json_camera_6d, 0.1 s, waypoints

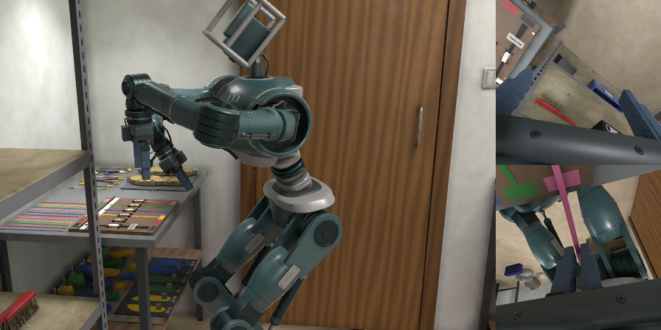R -195 71 1725, 54 83 15, 12 -25 96, 7. L -269 10 1335, 0 97 26, 34 24 -91, 110. Base. Camera 582, 0 -97 -26
{"right": {"position": [-0.195, 0.071, 1.725], "rotation": [-0.834, 0.498, 0.236, 0.121, -0.253, 0.960], "gripper": 0.007}, "left": {"position": [-0.269, 0.010, 1.335], "rotation": [0.941, -0.089, 0.326, 0.338, 0.241, -0.910], "gripper": 0.110}, "base": [0.000, 0.000, 0.000]}

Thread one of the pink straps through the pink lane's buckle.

{"right": {"position": [-0.182, 0.078, 1.726], "rotation": [-0.836, 0.496, 0.234, 0.121, -0.249, 0.961], "gripper": 0.007}, "left": {"position": [-0.269, 0.010, 1.335], "rotation": [0.941, -0.089, 0.326, 0.338, 0.241, -0.910], "gripper": 0.110}, "base": [0.000, -0.001, 0.001]}
